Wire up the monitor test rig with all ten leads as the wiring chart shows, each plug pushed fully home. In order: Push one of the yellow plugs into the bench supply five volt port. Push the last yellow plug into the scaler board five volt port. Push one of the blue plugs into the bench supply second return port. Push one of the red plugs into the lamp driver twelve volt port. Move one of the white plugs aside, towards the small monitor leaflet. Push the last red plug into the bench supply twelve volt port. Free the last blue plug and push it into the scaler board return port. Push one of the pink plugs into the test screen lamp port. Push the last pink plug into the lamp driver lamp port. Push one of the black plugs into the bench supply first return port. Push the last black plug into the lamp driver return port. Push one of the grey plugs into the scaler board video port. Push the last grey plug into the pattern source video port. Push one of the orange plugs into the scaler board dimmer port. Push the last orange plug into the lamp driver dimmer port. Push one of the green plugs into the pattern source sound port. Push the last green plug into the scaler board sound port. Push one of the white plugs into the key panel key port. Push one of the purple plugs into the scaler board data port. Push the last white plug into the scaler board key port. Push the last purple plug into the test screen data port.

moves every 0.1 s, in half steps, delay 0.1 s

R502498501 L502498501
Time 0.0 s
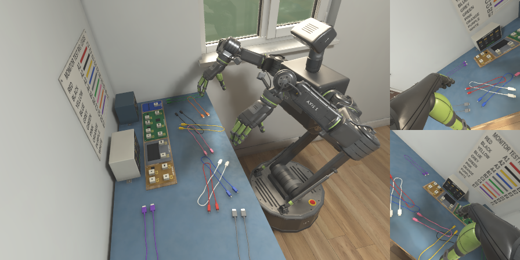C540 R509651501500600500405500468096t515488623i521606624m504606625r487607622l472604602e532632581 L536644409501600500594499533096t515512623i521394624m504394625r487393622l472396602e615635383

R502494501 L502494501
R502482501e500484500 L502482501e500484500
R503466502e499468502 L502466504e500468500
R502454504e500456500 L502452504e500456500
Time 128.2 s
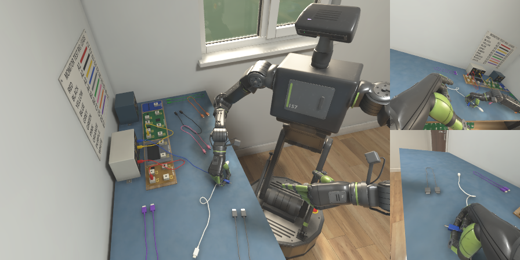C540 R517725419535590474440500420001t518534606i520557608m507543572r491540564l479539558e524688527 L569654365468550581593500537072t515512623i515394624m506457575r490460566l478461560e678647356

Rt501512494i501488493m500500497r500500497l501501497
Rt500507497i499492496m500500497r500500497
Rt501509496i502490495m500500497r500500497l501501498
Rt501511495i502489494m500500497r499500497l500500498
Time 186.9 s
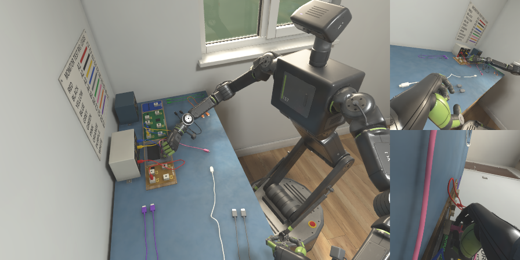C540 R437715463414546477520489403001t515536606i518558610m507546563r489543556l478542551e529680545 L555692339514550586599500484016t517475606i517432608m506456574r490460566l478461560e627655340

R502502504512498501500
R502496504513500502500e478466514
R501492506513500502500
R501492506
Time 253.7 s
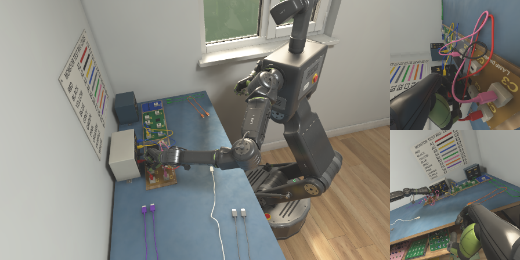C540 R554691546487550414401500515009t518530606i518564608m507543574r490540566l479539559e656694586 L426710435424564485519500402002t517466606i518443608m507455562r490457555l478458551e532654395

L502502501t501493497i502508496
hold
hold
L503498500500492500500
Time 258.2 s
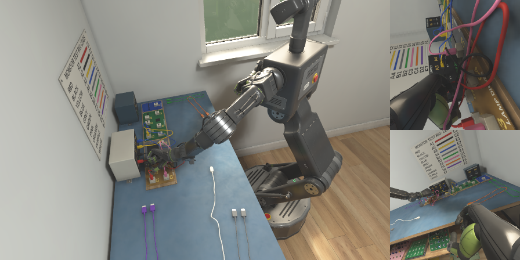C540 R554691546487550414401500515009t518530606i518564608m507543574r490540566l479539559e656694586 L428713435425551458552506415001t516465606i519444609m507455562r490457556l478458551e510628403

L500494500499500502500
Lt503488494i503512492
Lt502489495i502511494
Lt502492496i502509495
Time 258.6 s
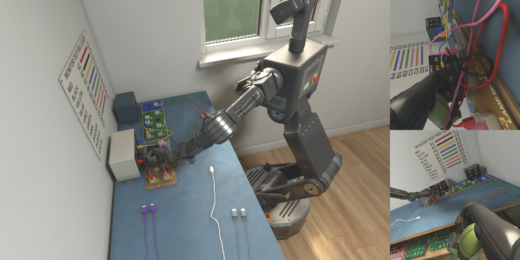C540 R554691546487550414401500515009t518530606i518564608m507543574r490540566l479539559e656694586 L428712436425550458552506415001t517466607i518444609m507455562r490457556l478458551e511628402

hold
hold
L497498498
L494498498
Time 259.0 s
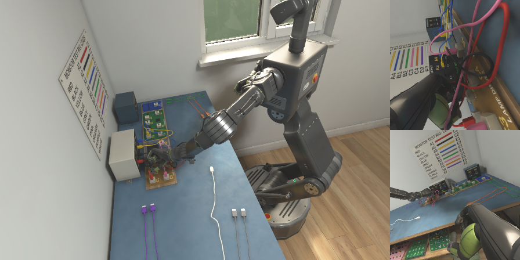C540 R554691546487550414401500515009t518530606i518564608m507543574r490540566l479539559e656694586 L428712435425550458552506415001t517466607i519444609m507455562r490457556l478458551e511628402

L496500499
L497502500
L500504500t501490495i501510494
L500506500t501492496i501508495
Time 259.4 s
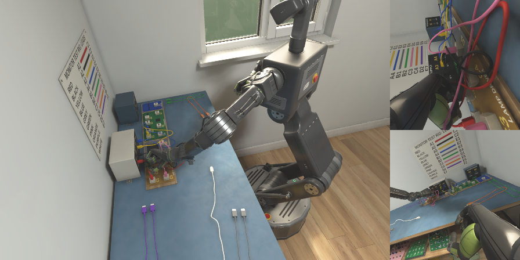C540 R554691546487550414401500515009t518530606i518564608m507543574r490540566l479539559e656694586 L427713435425550458552506415002t517466607i519444609m507455562r490457556l478458551e510628403

Lt502490495i502510494
Lt502488494i503511493
L502502501t502487494i503513492
Lt502486493i501514491
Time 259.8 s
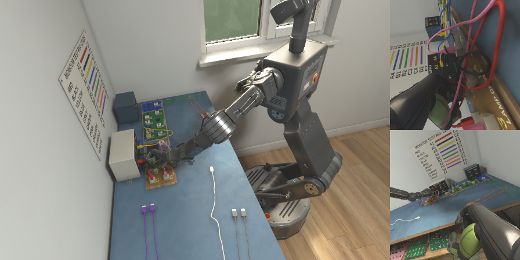C540 R554691546487550414401500515009t518530606i518564608m507543574r490540566l479539559e656694586 L427713435424550458552506415001t517465606i523444609m507455562r490457556l478458551e510629403

Lt502484492i499515490
L500494500i503516489
L500488500t504484491
hold
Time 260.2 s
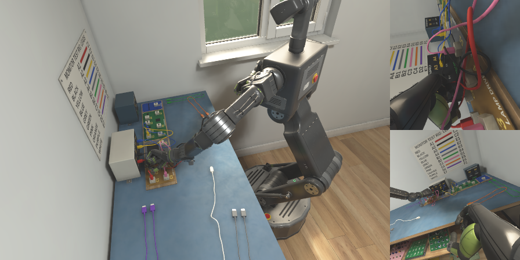C540 R554691546487550414401500515009t518530606i518564608m507543574r490540566l479539559e656694586 L427713435425550458552506415001t515465607i518443609m507455562r490457556l478458551e510629403

L499492502
hold
hold
L500496500
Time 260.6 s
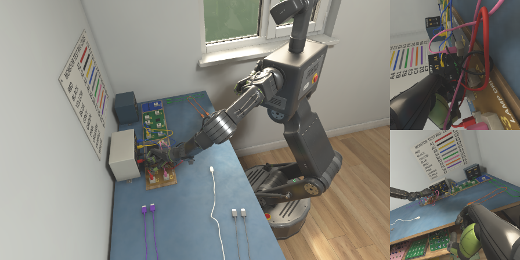C540 R554691546487550414401500515009t518530606i518564608m507543574r490540566l479539559e656694586 L427712435425550458552505415001t516465607i518443609m507455562r490457556l478458551e511628403

hold
L507498500
L514498500
L512500501t503485492i503515490
L506502502t503489495i503511493
L503506502t503492496i502509495
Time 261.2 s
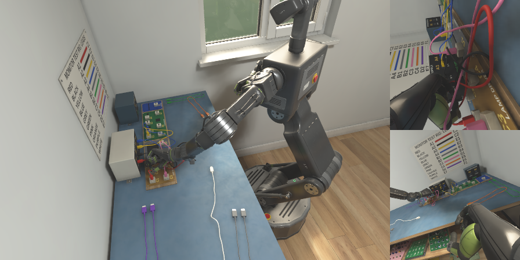C540 R554691546487550414401500515009t518530606i518564608m507543574r490540566l479539559e656694586 L429712435425550457552506415001t516465607i519443609m507455562r490457556l478458551e511628402

L502506501
L503508500t502491495i498510494
Lt502489495i500511493
L502504501t503487494i501513492
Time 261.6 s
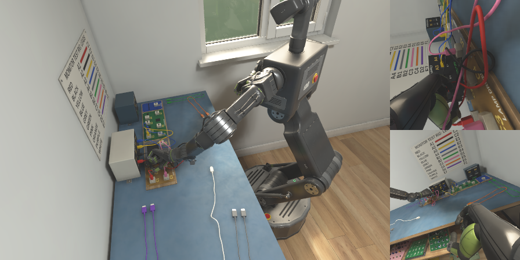C540 R554691546487550414401500515009t518530606i518564608m507543574r490540566l479539559e656694586 L429713435425550457552506415001t516466606i520444609m507455562r490457556l478458551e511628403

Lt504486493i503514491
Lt504484491i503516489
L502498501
L502492501
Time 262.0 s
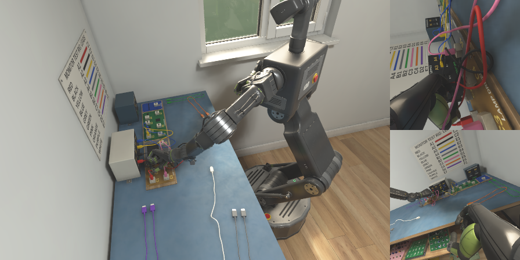C540 R554691546487550414401500515009t518530606i518564608m507543574r490540566l479539559e656694586 L429713435425550457552506415001t515466606i518443609m507455562r490457556l478458551e511628403

L500492503
Lt503486493i502514491
Lt502491496i501510494
L502496501t502492497i501509495
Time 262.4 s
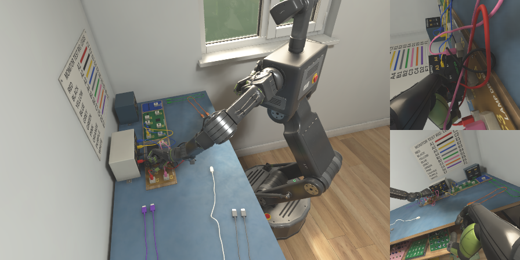C540 R554691546487550414401500515009t518530606i518564608m507543574r490540566l479539559e656694586 L429712435425550457552506415001t516465606i519444609m507455562r490457556l478458551e511628402

hold
hold
hold
hold
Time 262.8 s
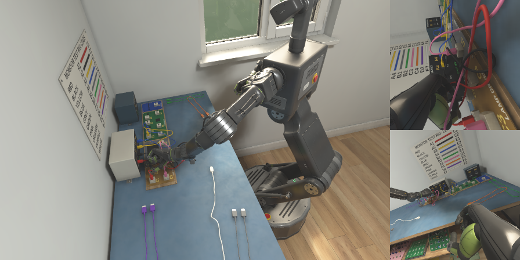C540 R554691546487550414401500515009t518530606i518564608m507543574r490540566l479539559e656694586 L429712435425550457552506415001t516466607i519444609m507455562r490457556l478458551e511628402

L502500501
L503504502
L503506502
L502506501
Lt503490495i502510494
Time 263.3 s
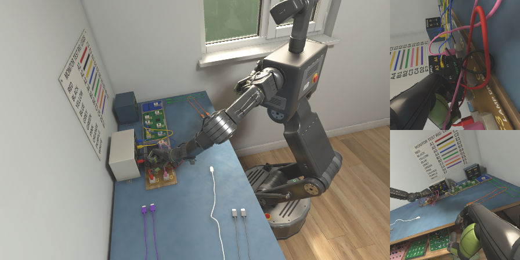C540 R554691546487550414401500515009t518530606i518564608m507543574r490540566l479539559e656694586 L429713435425550457552506415001t516466607i519444609m507455562r490457556l478458551e511628403

Lt503489495i502511493
Lt503487494i502513492
Lt504486493i503514491
Lt504484491i503516489
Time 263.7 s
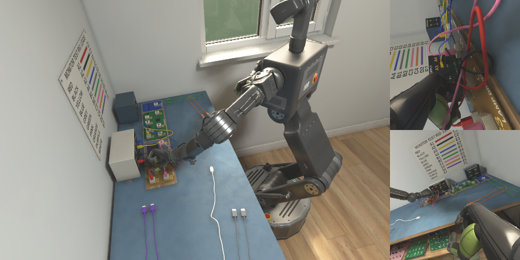C540 R554691546487550414401500515009t518530606i518564608m507543574r490540566l479539559e656694586 L429713435425550458552506415001t515465606i519443609m507455562r490457556l478458551e510628403

L502498501
L500492500
L500492500
Lt504488494i503513492
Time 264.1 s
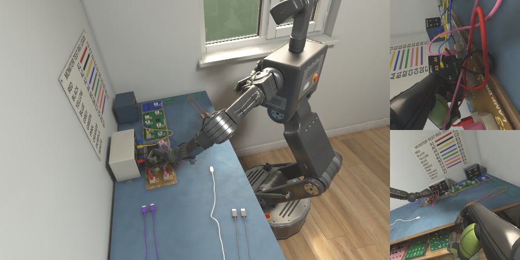C540 R554691546487550414401500515009t518530606i518564608m507543574r490540566l479539559e656694586 L429713435425550458552506415001t515465606i519443609m507455562r490457556l478458551e511628403

Lt503492497i501509495
Li502509495
hold
hold
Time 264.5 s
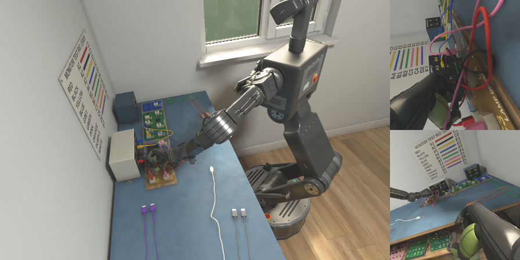C540 R554691546487550414401500515009t518530606i518564608m507543574r490540566l479539559e656694586 L429712435425550457552506415001t516466607i518444609m507455562r490457556l478458551e511628402

L497498500
L494498501
hold
L500500500
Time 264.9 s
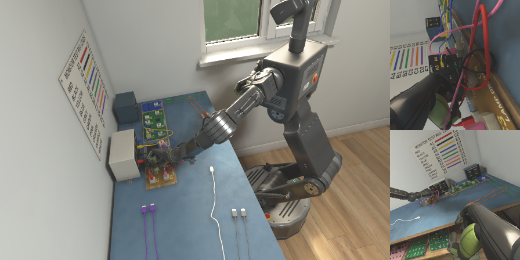C540 R554691546487550414401500515009t518530606i518564608m507543574r490540566l479539559e656694586 L428712435425550457552506415001t516466607i519444609m507455562r490457556l478458551e511628403

L502504501
L502506501
L502504501
Lt503490495i502510494
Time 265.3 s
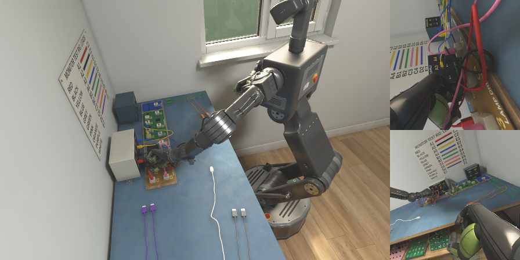C540 R554691546487550414401500515009t518530606i518564608m507543574r490540566l479539559e656694586 L428713435425550457552506415001t516466607i519443609m507455562r490457556l478458551e510628403

Lt502489494i502512493
Lt503487494i502513492
Lt503486493i502514491
Lt503484491i503516489
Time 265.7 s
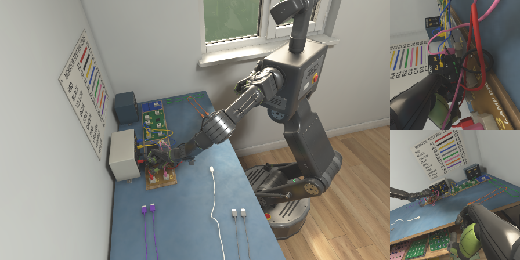C540 R554691546487550414401500515009t518530606i518564608m507543574r490540566l479539559e656694586 L428713435425550457552506415001t516466607i519443609m507455562r490457556l478458551e510628403

L502502501
L502502501
hold
L502502501
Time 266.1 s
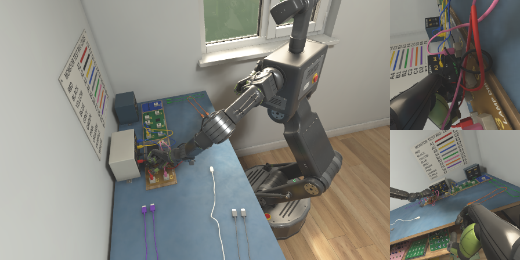C540 R554691546487550414401500515009t518530606i518564608m507543574r490540566l479539559e656694586 L428713435425550457552506415001t516466607i518443609m507455562r490457556l478458551e510629403

hold
hold
L502496501
L502490501
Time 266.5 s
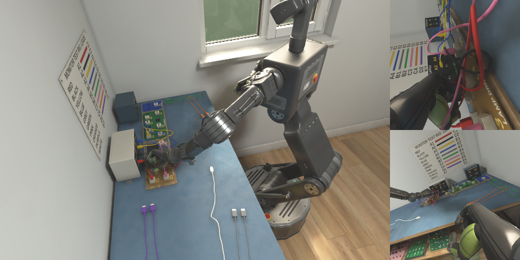C540 R554691546487550414401500515009t518530606i518564608m507543574r490540566l479539559e656694586 L428713435425550457552506415001t515466607i518443609m507455562r490457556l478458551e510628403

L502488501t503485492i503515490
Lt503490495i502511493
Lt503492496i502509494
Li502509495
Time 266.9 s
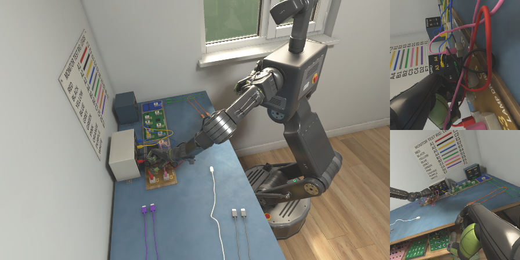C540 R554691546487550414401500515009t518530606i518564608m507543574r490540566l479539559e656694586 L428712435425550457552506415001t516466607i518443609m507455562r490457556l478458551e511628403

hold
hold
L499498502
hold
